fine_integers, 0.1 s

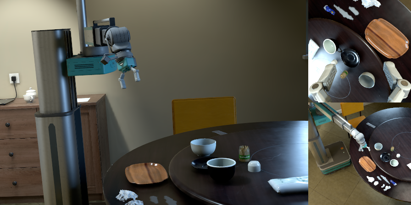R 323 -766 1132, 21 -34 -92, -73 58 -38, 70. Camera 528 -2412 1349, -7 98 -17, 100 6 -6
32334,-76569,113155,-12805,27483,-6207,6981

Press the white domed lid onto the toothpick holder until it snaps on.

38122,-76956,113837,-14969,26314,-7403,6983
